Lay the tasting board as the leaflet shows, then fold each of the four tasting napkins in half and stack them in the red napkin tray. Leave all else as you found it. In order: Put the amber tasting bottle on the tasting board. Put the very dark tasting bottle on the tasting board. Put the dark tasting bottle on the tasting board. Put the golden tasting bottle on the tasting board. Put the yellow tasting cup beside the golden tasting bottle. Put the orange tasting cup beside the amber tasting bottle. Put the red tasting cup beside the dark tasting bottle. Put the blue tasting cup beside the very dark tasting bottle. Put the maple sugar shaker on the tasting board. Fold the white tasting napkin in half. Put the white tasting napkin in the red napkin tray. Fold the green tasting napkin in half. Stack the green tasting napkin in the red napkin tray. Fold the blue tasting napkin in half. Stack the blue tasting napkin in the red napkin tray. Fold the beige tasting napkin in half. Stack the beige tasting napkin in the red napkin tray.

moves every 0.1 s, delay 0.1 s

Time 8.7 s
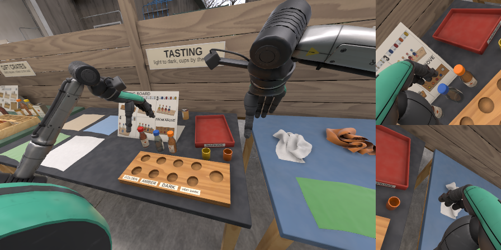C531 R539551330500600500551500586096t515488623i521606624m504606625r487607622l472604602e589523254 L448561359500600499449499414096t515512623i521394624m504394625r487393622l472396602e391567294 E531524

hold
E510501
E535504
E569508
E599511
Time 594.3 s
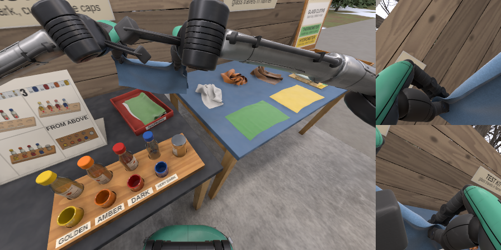C547 R490541349482584552503448585000t516537625i524548625m507546625r490543556l478542551e582532296 L444541361469579554487552416000t516462626i524449626m507450625r490457556l478458551e384540274 E500538

R478502493485508507500 L485501508486509507500
R479503494486508507500 L486501507487509507500
R479503495487508506500e473494505 L487502507487508507500
R479503496487507506500e475490503 L487504509488508507500
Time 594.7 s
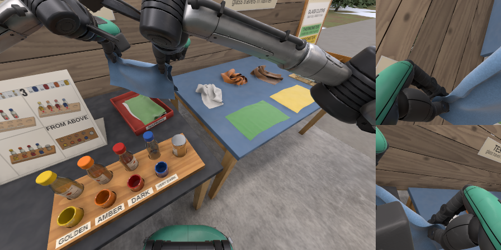C547 R480542346477591535518469593000t516537625i524548625m507546625r490543556l478542551e568531300 L438542364466585541470532410000t516462626i524449626m507451625r490457556l478458551e384537273 E500538

R479503497488506506500e477490502 L487504509489508507500
R481505498489506505500e479492501 L487505509489507506500
R481506499489506505500e480492500 L487505510489506506500
R482505499490506505500e482490499 L487504510491506506500
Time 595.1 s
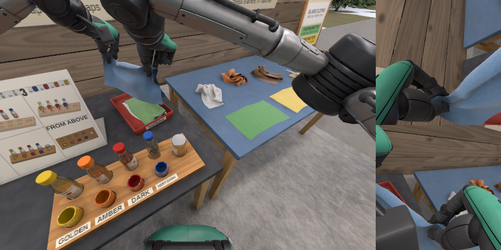C547 R471544344472594521529488595000t516537625i524548625m507546625r490543556l478542551e558527301 L432544367462587529458512410000t516462626i524449626m507451625r490457556l478458551e386536275 E500538

R482506500491506505500e481496500 L488506510491506506500
R483506501492506505500e482502500 L488507510492506505500
R483507502492505505500e481505500 L488507511493506505500
R484507502493505504500e483504499 L488506511494505504500
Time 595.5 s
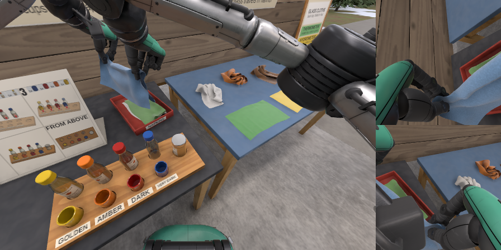C547 R463546344467594510538503592000t516537625i524548625m507546625r490543556l478542551e550525301 L427546372457588521450496414000t516462626i524449626m507451625r490457556l478458551e389534279 E500538

R485509501494504504500e487498498 L489508511495504504500
R486508502496504504500e488493498 L489508511496504504500
R487508503497504503500e490491497 L489508511496504504500
R487511504497504503500e490493497 L488511512497504503500
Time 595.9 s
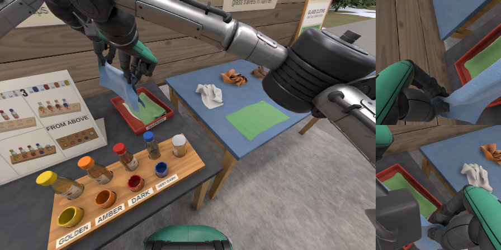C547 R456550345462592505544514589000t516537625i524548625m507546625r490543556l478542551e543525300 L422550377453586518444486418000t517462626i524449626m507451625r490457556l478458551e391534282 E500538

R487510506497503503500e490491496 L489510513498504503500
R486514507497503503500e489493496 L489515513498503503500
R486517508498503502500e486496496 L489517514498503502500
R486520510498503502500e486501496 L489521515498503502500
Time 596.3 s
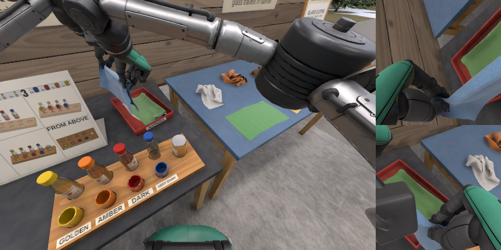C547 R450555348458591502548520586000t516537625i524548625m507546625r490543556l478542551e538522299 L417555382450585516441480422000t517462626i524449626m507451625r490457556l478458551e394535284 E500538

R486520512499503502500e485505496 L488521515499503502500
R487523513499502502500 L489524515499503502500
R488523513499502502500 L490523515499502502500
R490520512 L492519513
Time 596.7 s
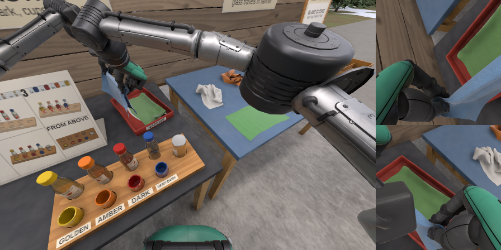C547 R444565353456590502551523583000t516537625i524548625m507546625r490543556l478542551e531524297 L412565388448584516438476425000t517462626i524449626m507451625r490457556l478458551e397537287 E500538

R493515509 L494514509500501501500
R496508504 L497507505
hold
hold
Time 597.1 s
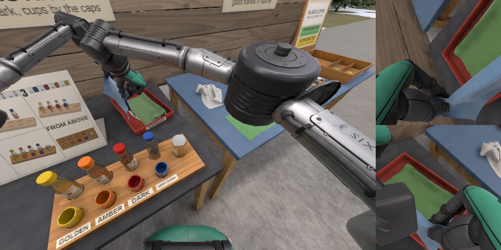C547 R441571356455589502551525582000t516537625i524548625m507546625r490543556l478542551e526528296 L409571392448584516437474426000t517462626i524449626m507451625r490457556l478458551e400539289 E500538

hold
L499500500
hold
hold
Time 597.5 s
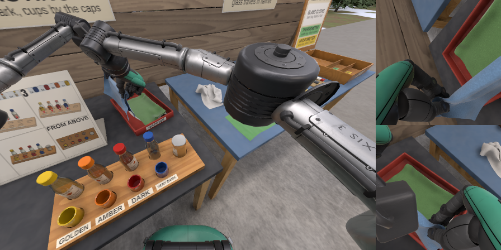C547 R441571357455589502551524582000t516537625i524548625m507546625r490543556l478542551e525528296 L409571393447584516437475426000t517462626i524449626m507451625r490457556l478458551e400539289 E500538

hold
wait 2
R501504502501500499500 L501504502502500499500
R502509504502500497500 L502509504503500497500
R503515505504500496500 L503515506504500496500
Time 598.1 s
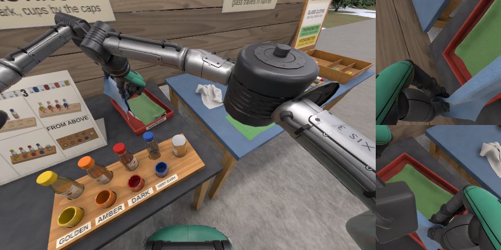C547 R441572357455589502551524582000t516537625i524548625m507546625r490543556l478542551e525529296 L409572393448584517437476426000t517462626i524449626m507451625r490457556l478458551e400539289 E500538

R504517507505500495500 L504518507504501495500
R505519507504501495500 L505520507504501495500
R506519505504501496500e499512501 L505519506504500496500
R505518504504500497500e502513502 L505518505504500497500
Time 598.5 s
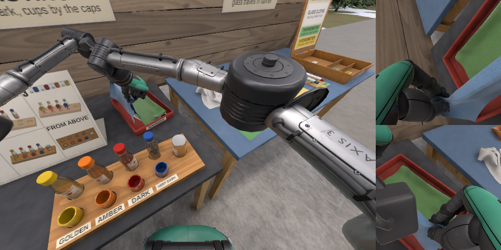C547 R443579360462592507553515583000t516537625i524548625m507546625r490543556l478542551e523532295 L411579396454586521436484425000t517462626i524449626m507451625r490457556l478458551e399544288 E500538

R506517505503500497500e502514501 L505517505503500497500
R506516506502500497500e500515500 L506516506503500497500
R507515505502500498500 L507515506
R507515505502500498500 L507516506502500498500
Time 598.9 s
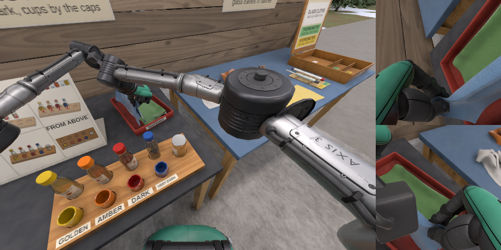C547 R445587362466593511554509584000t516537625i524548625m507546625r490543556l478542551e524537296 L414586398458587525435491424000t517462626i524449626m507451625r490457556l478458551e400547288 E500538

R508514506502500498500 L507515506502500498500
R508515506 L507515506
R509515506502500499500e505514502 L508515506502500499500
R510515507 L509515507
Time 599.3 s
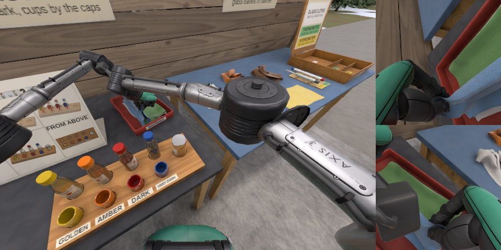C547 R448593365468594513554506584000t516537625i524548625m507546625r490543556l478542551e525541296 L417593401460588527435494424000t517462626i524449626m507451625r490457556l478458551e402550289 E500538

R509514506501500499500 L509515507501501499500
R509513506501500499500 L509513507501501499500
R509512507501500499500 L508512507501500499500
R510511507501500499500 L508511507501500499500
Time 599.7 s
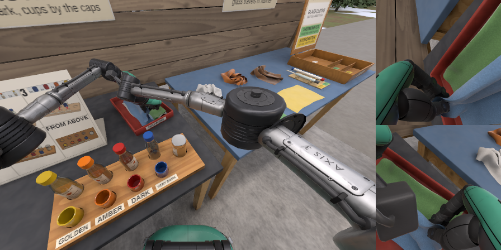C547 R452600368470594515554504584000t516537625i524548625m507546625r490543556l478542551e527546296 L421600404462588528435496425000t517462626i524449626m507451625r490457556l478458551e406553291 E500538

R509510507 L509510507501500499500
R509510506501500499500e504511500 L509509507
R509509506e504511500 L508509506501500500500
R508507505 L507507506
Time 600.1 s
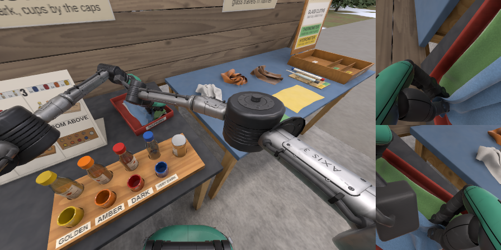C547 R456604371471594516554502584000t516537625i524548625m507546625r490543556l478542551e528549297 L424604407463588529435498424000t517462626i524449626m507451625r490457556l478458551e412554293 E500538

R506504505 L505505504501500499500
L503502502
hold
hold
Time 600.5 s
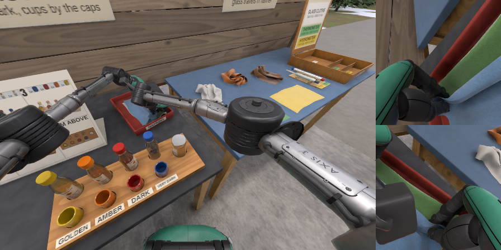C547 R458607373472595516554502584000t516537625i524548625m507546625r490543556l478542551e529551296 L427607408464588530435499424000t517462626i524449626m507451625r490457556l478458551e415555295 E500538

hold
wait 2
R498496498 L497495498500500501500
R495491495 L494491496
R491486493500500501500 L491486494e486492497
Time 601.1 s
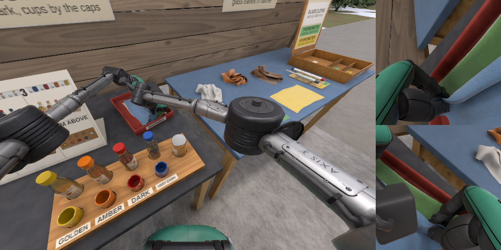C547 R458606372472595516554502584000t516537625i524548625m507546625r490543556l478542551e529550296 L426606408463588530435499424000t517462626i524449626m507451625r490457556l478458551e414555294 E500538

R489483492499500501500 L489484492499500501500
R489482491499500501500 L488482491
R490482490499500501500 L489482491499500501500
R490482490499500502500 L490481491498500501500
